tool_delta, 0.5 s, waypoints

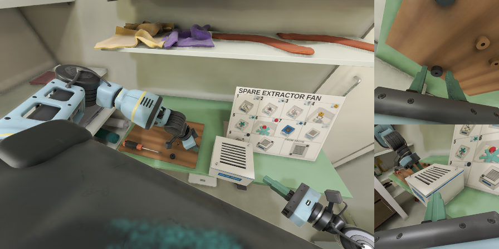R 286 462 149, -58 26 77, 80 0 60, 0. L 38 531 338, 40 91 11, -29 1 96, 40. Base. Camera 1418, 0 74 67, 100 0 0

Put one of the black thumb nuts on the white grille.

R500500500 L500501500500500500460 B500500500
